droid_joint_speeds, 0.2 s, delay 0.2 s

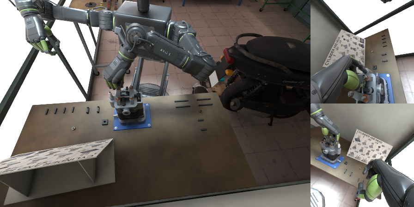R joints 116 72 -76 107 110 -84 27, 407 -269 1094, -9 24 -97, 94 35 0, 15, tips 17 26 107, 17 68 108, 7 43 74, -10 40 66, -21 39 59. L joints 95 26 -64 101 79 -87 34, 470 10 1030, 0 1 -100, -76 65 1, 5, tips 6 -32 124, 25 -59 126, 7 -45 70, -10 -42 62, -22 -40 56. Torso joints 298. Base. Camera 822 246 1498, -54 -10 -83, -24 97 3

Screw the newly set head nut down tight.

[0.00, 0.00, 0.00, 0.00, 0.00, 0.00, 0.00, 0.84, 0.000, 0.000, 0.000, 0.000, 0.000, 0.000, 0.000, 0.000, 0.000, 0.000, 0.000, 0.000, 0.000, 0.000, 0.000, 0.00, 0.00, 0.00, 0.00, 0.00, 0.00, 0.00, 1.00, 0.003, -0.056, -0.010, 0.010, 0.056, -0.011, 0.000, 0.000, 0.000, 0.000, 0.000, 0.000, 0.000, 0.000, 0.000, 0.000, 0.000, 0.000, 0.00]
